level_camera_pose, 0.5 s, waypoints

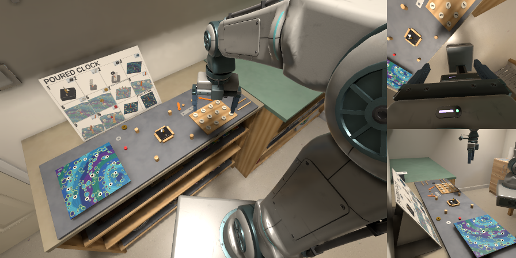R 67 418 394, 0 100 0, 100 0 -7, 110. Base. Camera 696, 0 80 59, 100 0 0
R517604349500600500600500493110 B500500500

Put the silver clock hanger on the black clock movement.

R517604348 B500500609
